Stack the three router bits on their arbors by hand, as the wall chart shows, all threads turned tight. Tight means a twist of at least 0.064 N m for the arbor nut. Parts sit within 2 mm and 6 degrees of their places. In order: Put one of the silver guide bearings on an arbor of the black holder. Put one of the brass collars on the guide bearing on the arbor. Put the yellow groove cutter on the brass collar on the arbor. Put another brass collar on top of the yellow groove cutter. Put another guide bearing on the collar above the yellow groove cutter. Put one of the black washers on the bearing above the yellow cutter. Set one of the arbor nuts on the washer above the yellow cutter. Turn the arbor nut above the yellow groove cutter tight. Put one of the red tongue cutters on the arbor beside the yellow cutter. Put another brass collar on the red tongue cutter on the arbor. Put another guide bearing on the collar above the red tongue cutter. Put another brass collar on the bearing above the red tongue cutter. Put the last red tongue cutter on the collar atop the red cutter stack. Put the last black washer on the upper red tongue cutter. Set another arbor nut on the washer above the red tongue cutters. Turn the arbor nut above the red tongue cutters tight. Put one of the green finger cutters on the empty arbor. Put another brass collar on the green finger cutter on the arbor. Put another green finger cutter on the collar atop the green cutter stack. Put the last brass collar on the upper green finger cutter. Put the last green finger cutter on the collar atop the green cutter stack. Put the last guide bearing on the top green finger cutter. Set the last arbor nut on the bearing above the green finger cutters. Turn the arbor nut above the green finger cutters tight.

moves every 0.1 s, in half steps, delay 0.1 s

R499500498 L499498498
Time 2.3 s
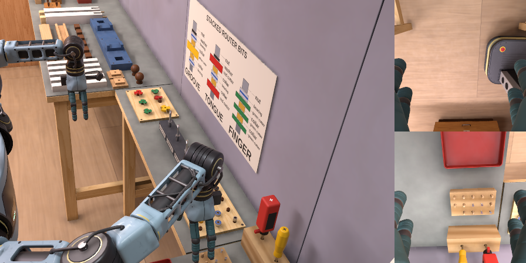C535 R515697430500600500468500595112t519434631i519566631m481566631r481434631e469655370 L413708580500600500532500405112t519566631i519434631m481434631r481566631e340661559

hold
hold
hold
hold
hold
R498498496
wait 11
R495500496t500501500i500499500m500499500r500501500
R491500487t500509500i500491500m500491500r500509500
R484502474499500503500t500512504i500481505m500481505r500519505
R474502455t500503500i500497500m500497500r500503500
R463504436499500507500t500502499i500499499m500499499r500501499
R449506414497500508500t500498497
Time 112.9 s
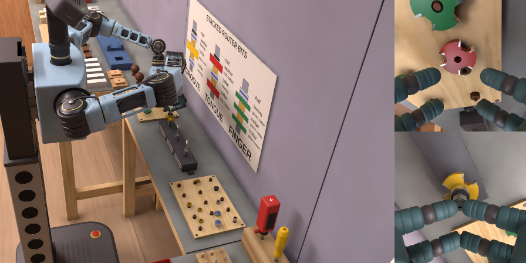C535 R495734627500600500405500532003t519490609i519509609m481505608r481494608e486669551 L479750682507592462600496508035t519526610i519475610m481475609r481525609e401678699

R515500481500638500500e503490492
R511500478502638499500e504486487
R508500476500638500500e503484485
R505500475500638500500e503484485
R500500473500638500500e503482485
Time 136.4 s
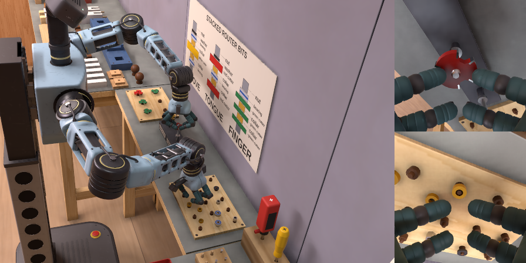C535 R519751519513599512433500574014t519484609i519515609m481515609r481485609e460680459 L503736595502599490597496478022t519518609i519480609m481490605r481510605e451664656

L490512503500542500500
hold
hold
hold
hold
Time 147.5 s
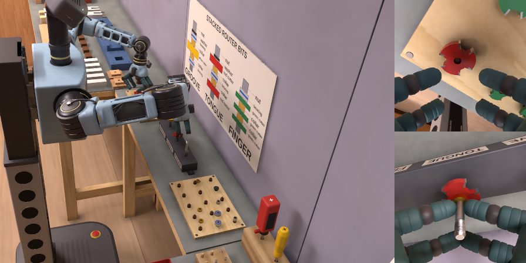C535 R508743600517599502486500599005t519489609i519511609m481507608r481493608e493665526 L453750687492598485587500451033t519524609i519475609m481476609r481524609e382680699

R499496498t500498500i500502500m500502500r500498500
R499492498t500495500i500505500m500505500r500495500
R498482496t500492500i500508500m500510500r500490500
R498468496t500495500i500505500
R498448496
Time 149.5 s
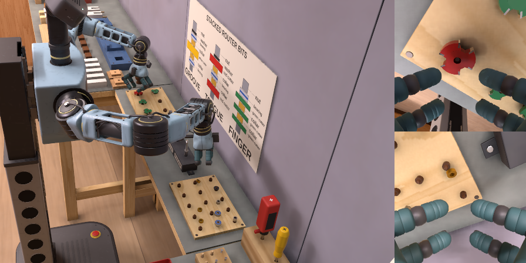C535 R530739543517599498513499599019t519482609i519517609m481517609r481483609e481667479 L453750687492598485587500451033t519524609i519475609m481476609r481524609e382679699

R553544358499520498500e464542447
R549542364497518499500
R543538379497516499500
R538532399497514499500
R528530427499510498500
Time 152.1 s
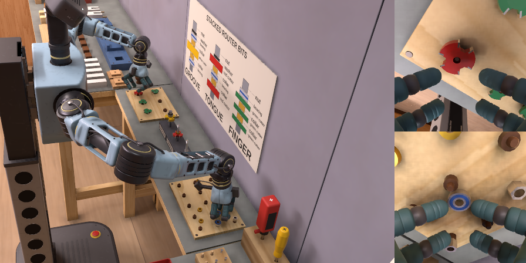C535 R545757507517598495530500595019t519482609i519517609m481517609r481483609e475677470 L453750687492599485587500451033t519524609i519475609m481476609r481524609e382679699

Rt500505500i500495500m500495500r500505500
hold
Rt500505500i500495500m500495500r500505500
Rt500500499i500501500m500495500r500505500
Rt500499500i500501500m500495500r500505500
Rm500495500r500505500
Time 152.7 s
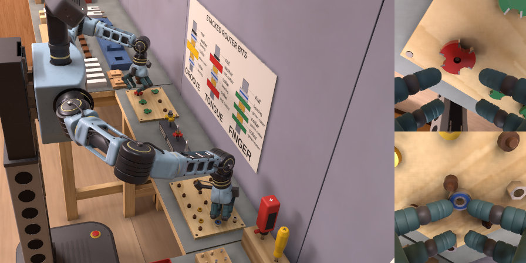C535 R545757507517598495530500595012t519486609i519514609m481510609r481490609e475677470 L453750687492598485587500451033t519524609i519475609m481476609r481524609e383679699

Rm500495500r500505500
Rm500495500r500505500
Rt500502499i500497499m500499499r500501499
Rt500503499i500496498m500498498r500502498
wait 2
R499492498i500496498
R498480501
R496462506500498500500r500502498
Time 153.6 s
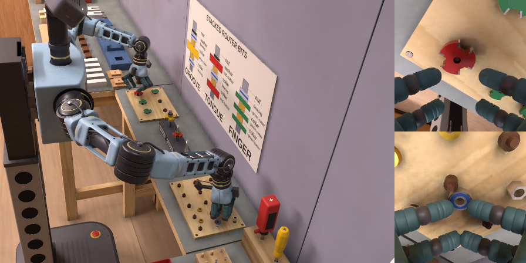C535 R545757507517598495530500595011t519486609i519514609m481506609r481493609e475677470 L453750687492598485587500451033t519524609i519475609m481476609r481524609e383679699

R491450518500494500500t500503498
R482450543500486500500
R471456571500478500500e511482512
R461458603500468500500e517476520
R452456626500462500500e529472535
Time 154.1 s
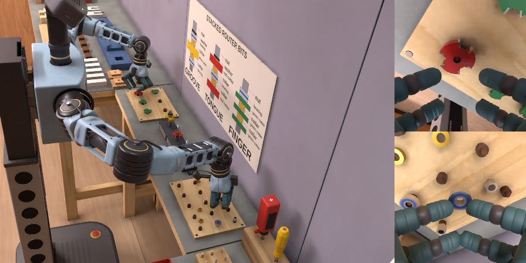C535 R541747518518598497519500598011t519486609i519514609m481506608r481493608e475674470 L453750687491599485587500451033t519524609i519475609m481476609r481524609e383679699

R444454641500458500500i500495497m500497498r500503498e536474544
R441452647501456502500i500494497e542472555
R439452648501454502500t500504498i500494496m500496497r500504497e542466564
R439454648501454502500i500493496
R437452649500454500500t500505497i500492495m500495496r500505496
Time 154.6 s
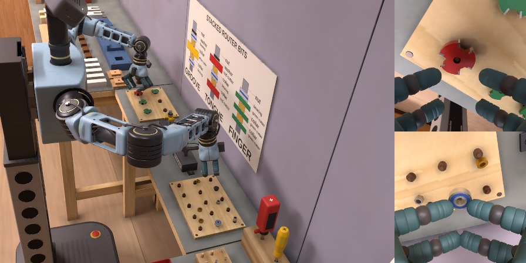C535 R530738545518598501490501599011t519486609i519514609m481506608r481494608e483667482 L453750687491599485587500451033t519524609i519475609m481476609r481524609e382680699

R436454652501454502500r500505497
R436460652503454501500e539472602
R436470655503454501500m500496497e534476611
R437478649503454501500e529484613
R438484642503456501500e522490617
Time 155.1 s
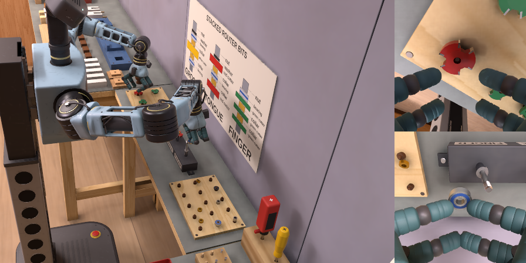C535 R517730578516598506458501591011t519486609i519514609m481506608r481494608e491662503 L453750687491599485587500451033t519524609i519475609m481476609r481524609e382680699

R445490625503462501500
R454494603503468501500
R467506571503478501500
R478514545503486501500
R489516522503492501500
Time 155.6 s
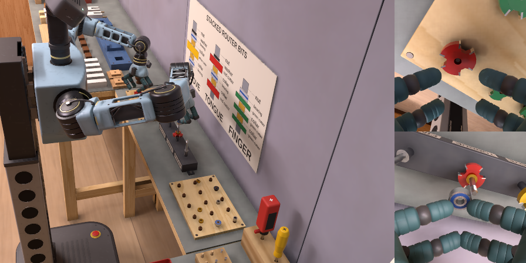C535 R507729601514599510437501578011t519486609i519514609m481506608r481494608e493662521 L453750687492598485587500451033t519524609i519475609m481476609r481524609e382679699

hold
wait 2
R499498498
hold
R501500497502500499500
R502502499505500497500
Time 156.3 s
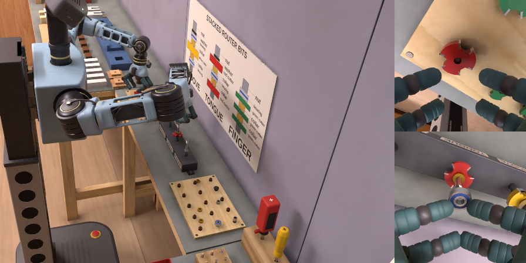C535 R507730603513599511435500576011t519486609i519514609m481506608r481494608e493663521 L453750687492598485587500451033t519524609i519475609m481476609r481524609e382679699

R502504499507500496500
hold
hold
hold
hold
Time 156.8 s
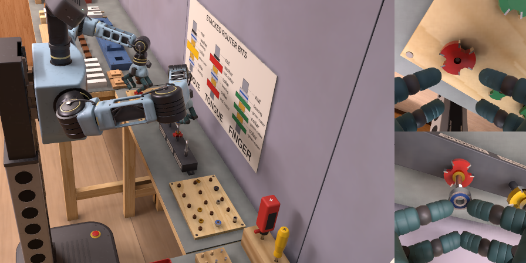C535 R507731604515598514435498576011t519486609i519514609m481506608r481494608e493663520 L453750687492598485587500451033t519524609i519475609m481476609r481524609e382679699

hold
hold
R500500496
hold
hold
R498498496
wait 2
R498500496
R498502496500502500500
R500508496500510500500
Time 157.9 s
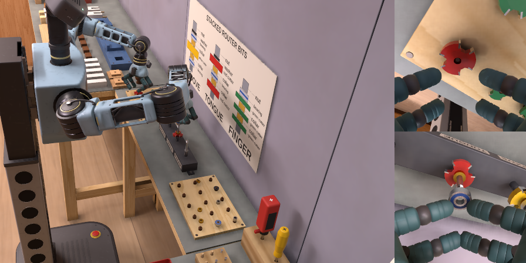C535 R507731603515598514435498576011t519486609i519514609m481506608r481494608e493663520 L453750687492598485587500451033t519524609i519475609m481476609r481524609e382679699

R502512495500520500500
R501512493500526500500e498494510
R501510493500526500500e498494510
R499508494500518500500
R500508496500510500500
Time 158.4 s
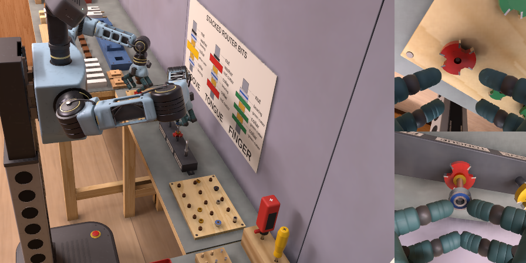C535 R508733602516598512448498585011t519486609i519514609m481506608r481494608e493662521 L452750687492598485587500451033t519524609i519475609m481476609r481524609e382679699

hold
hold
hold
R500512496500512500500t500508495i500487491m500491493r500509493
R501520493502526499500t500512491i500481484m500485486r500515486
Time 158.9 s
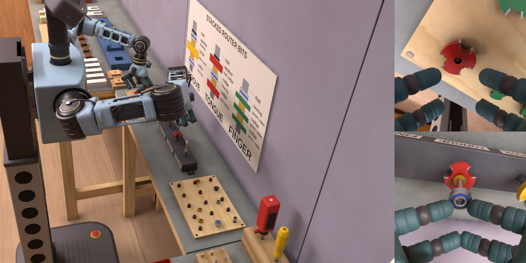C535 R508733602516598511451498587011t519487609i519514609m481506608r481494608e493662521 L453750687492598485587500451033t519524609i519475609m481476609r481524609e383679699

R502524490502544499500t500514489i500479481m500483484r500516484
R503526487500556500500r500516484
R502528486500566500500
R501530484499570498500i500479482e498500519
R499530485499572498500e498498521
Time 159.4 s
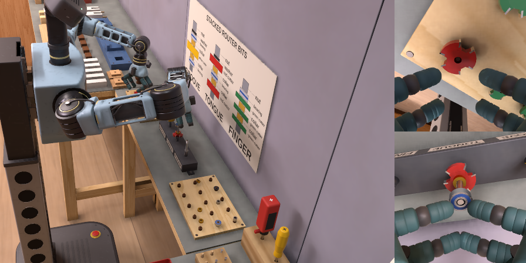C535 R508735600519598504489498599011t519487607i519514609m481505607r481495607e493662523 L452750687492599485587500451033t519524609i519475609m481476609r481524609e383679699

R496530484499572498500
R494528485498572496500
R495528487498566496500
R495526491498548496500
hold
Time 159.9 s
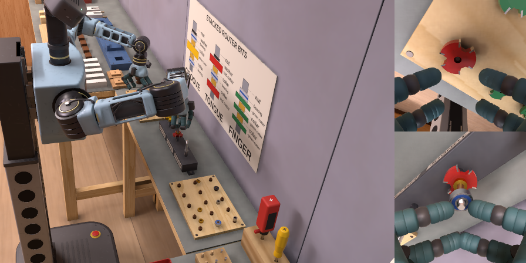C535 R508736597518598496536498593011t519487606i519515608m481505607r481495607e493662526 L452750687492599485587500451033t519524609i519475609m481476609r481524609e383679699

R498524496
hold
hold
R500510500496490497500
R501498502496480497500
R499498503496480497500
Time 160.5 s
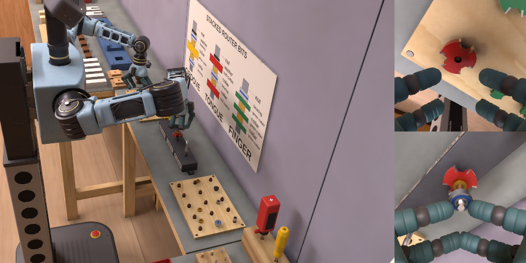C535 R508736597518598495537497593011t519487606i519514608m481505607r481495607e493662526 L452750687492599485587500451033t519524609i519475609m481476609r481524609e383679699

R498502501498484496500
R499506503499472498500
R499512507499452498500e501502497
R500516509499436498500
R499518512499430498500
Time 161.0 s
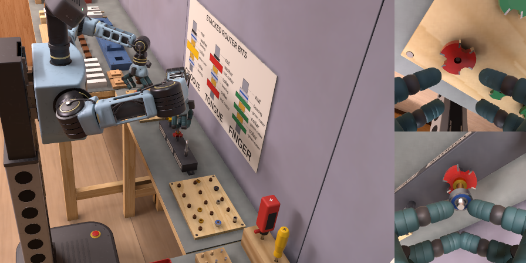C535 R508736598520598499515498599011t519487607i519514609m481505607r481495607e493662525 L452750687492599485587500451033t519524609i519475609m481476609r481524609e382679699

R497522513499428498500
R497524511499428498500
R495526512499428498500
R494528510499432498500e504514494
R495526507499452498500e503512501
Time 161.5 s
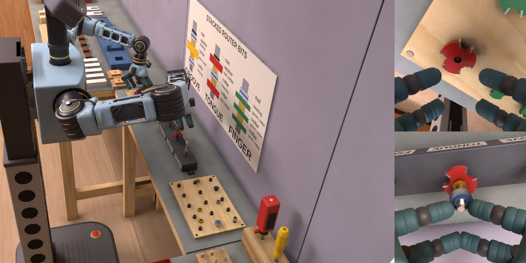C535 R508737601517598509464498593011t519487606i519514609m481505607r481495607e494665522 L452750687492599485587500451033t519524609i519475609m481476609r481524609e383679699

R495524503499474498500
hold
hold
hold
R498532496501510497500
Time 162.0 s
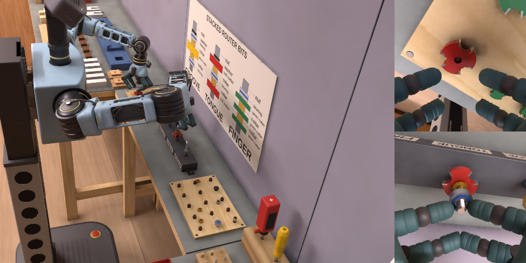C535 R508737602515598511450498586011t519487606i519514609m481505607r481495607e494665522 L452750687492599485587500451033t519524609i519475609m481476609r481524609e383679699

R499544494501520497500
R499552494501528497500
R498554492500530496500
R498548492500532496500
R498542492500532496500
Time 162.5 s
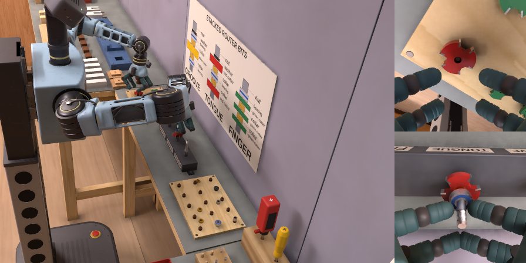C535 R508742601517598509466498594011t519487606i519514608m481505607r481495607e494666523 L452750687492599485587500451033t519524609i519475609m481476609r481524609e383679699

R500538491499536498500
R500532491499536498500
R498514492498532496500i500479486e497494513
R498496492500522496500
R497492495
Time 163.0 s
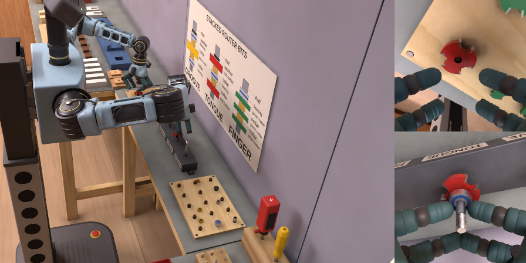C535 R508742600518598504488498599011t519487607i519514607m481505607r481495607e494666525 L453750687491598485587500451033t519524609i519475609m481476609r481524609e383679699

hold
R498496496500502496500i500479482
hold
hold
hold
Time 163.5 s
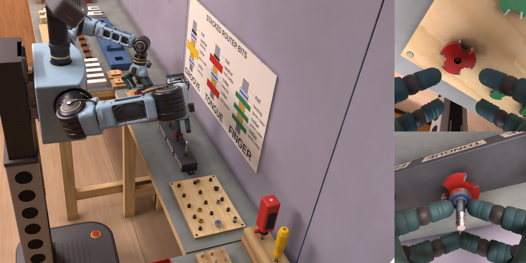C535 R508741600520598504490498600011t519487608i519514609m481505607r481495607e493665525 L453750687492598485587500451033t519524609i519475609m481476609r481524609e382679699

R498498496t500508495i500488491m500491493r500509493
R498496496t500500499i500501500m500499500r500499500
R498494496t500498500i500502500m500502500r500498500
R499490498t500495500i500505500m500504500r500496500
R499482498t500494501i500505500m500510500r500491500
R499468498t500498501i500502500m500510501r500491501
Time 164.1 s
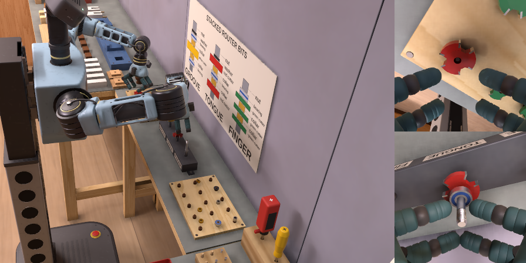C535 R508740600520598504490498600019t519483609i519518609m481509608r481490608e493664524 L453750687492598485587500451033t519524609i519475609m481476609r481524609e382679699

R498450496
R500438491500498500500t500501500r500496501
R502446479500488500500
R507462461500478500500m500501500
R514484436500462500500r500499500e496496428
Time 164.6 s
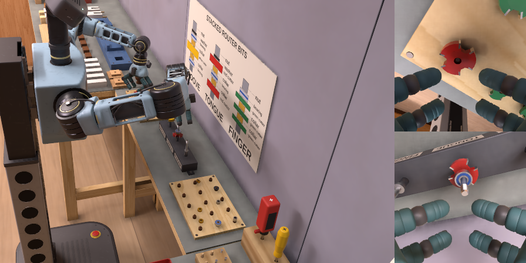C535 R509729597520598505485498599019t519483609i519518609m481517609r481483609e492660519 L453750687492598485587500451033t519524609i519475609m481476609r481524609e382679699

R520500413498448501500e494508406
R524510389498434501500e486518381
R526516372498426501500e475526369
R526524363498420501500e463536362
R526532358496418502500e453542369
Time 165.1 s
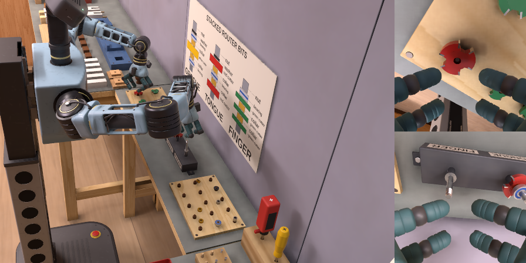C535 R514731575515598513441498581019t519483609i519518609m481517609r481483609e489664494 L453750687492598485587500451033t519524609i519475609m481476609r481524609e382679699

R523540358496416502500e446548382
R523546358496416500500e440544396 L499500498
R522550356497416499500e435542408
R521550357497418499500e435538421
R522548358497420499500
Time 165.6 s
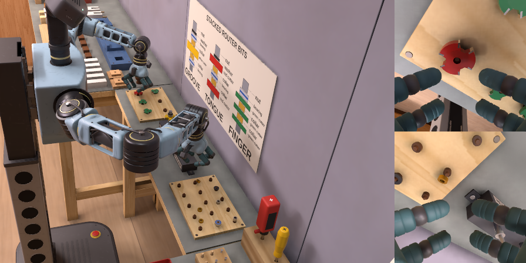C535 R519740545505598518405499532019t519483609i519518609m481517609r481482609e475674471 L453750687492598485587500451033t519524609i519475609m481476609r481524609e382680699

R519548362497424499500
R517544376496432497500
R513538394496442497500
R510534423497458499500
R506532450497472499500
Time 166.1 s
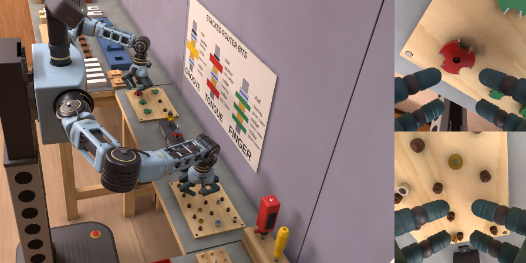C535 R523750520497598518401500484019t519483609i519518609m481517609r481482609e466679463 L453750687492598485587500451033t519524609i519475609m481476609r481524609e382680699

R502524474
hold
hold
hold
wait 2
R498498501500498500500
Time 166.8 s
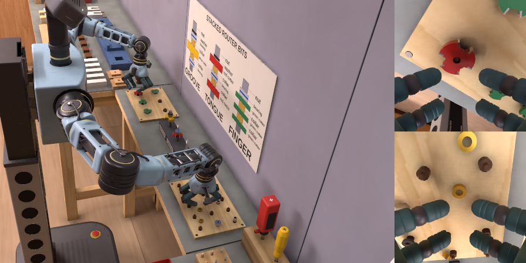C535 R523753516496598517402500479019t519483609i519518609m481517609r481482609e466680462 L453750687492598485587500451033t519524609i519475609m481476609r481524609e383680699

R499498503
hold
hold
hold
R498512501r500501500
R498524501t500503498i500495497m500495497r500505497
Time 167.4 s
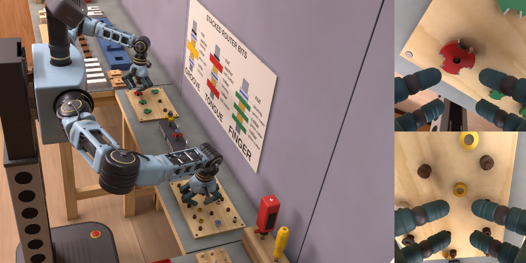C535 R523753517496598517403500478019t519483609i519518609m481517609r481482609e466680463 L453750687492598485587500451033t519524609i519475609m481476609r481524609e383680699

R500530500t500501500i500499500m500499500r500501500
R499524498t500504498i500493496m500494497r500506497
R497514499t500499501i500500501m500501501r500499501
R497506499t500503499i500495498m500495498r500505498
Rt500499502i500502502m500502502r500498502
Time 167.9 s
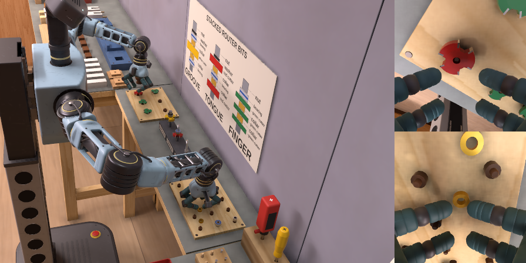C535 R524758517496598517403500478012t519485608i519514607m481514607r481486608e467680463 L453750687492598485587500451033t519524609i519475609m481476609r481524609e382680699

Rt500500501
hold
hold
Rt500505500i500495500m500495500r500505500
Ri500495500m500495500r500505500
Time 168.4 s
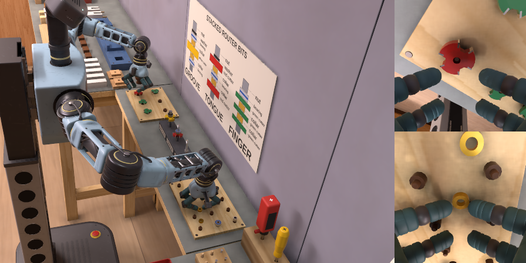C535 R524758517496598517403500478012t519486609i519514609m481514609r481486609e467680463 L453750687492598485587500451033t519524609i519475609m481476609r481524609e383680699

Rt500505500i500495500m500495500r500505500
Rt500501500i500495500m500495500r500505500
Rt500499500i500500499m500495500r500505500
Ri500500499m500495500r500505500
Rt500502499i500498499m500500499r500501499
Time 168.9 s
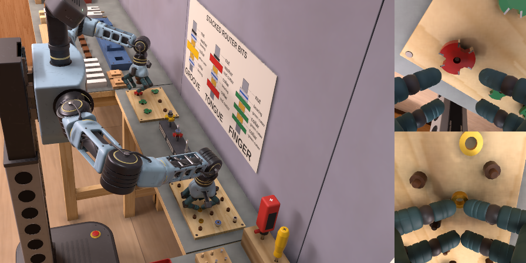C535 R524758517496598517403500478006t519489609i519511609m481507609r481493609e467680463 L453750687492598485587500451033t519524609i519475609m481476609r481524609e383680699

Rt500503498i500495497m500498497r500502497
Rt500505497i500493496m500496495r500504495
Ri500492495m500495496r500505496
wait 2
R498492501
R497482504500502500500
R495466521500508500500
R492456540500514500500
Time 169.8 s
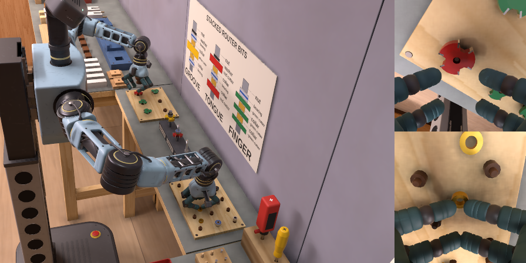C535 R523755518496598517402500479006t519489609i519511609m481506607r481494607e467680463 L453750687491598485587500451033t519524609i519475609m481476609r481524609e383680699

R485450571500526500500e520480517
R480448596500534500500e532472526
R475446621500542500500
R472442634502548499500
R469440642502550499500
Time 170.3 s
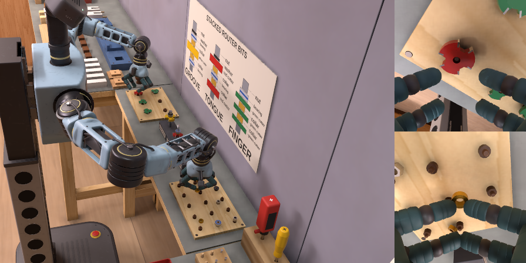C535 R520745536500599517400500500006t519489609i519511609m481506607r481494607e474675469 L453750687491599485587500451033t519524609i519475609m481476609r481524609e383679699

R470438643502552499500
R470440643503552501500e563456591
R469444644503552501500e559454602
R469454646503554501500e555452620
R468464647503554501500
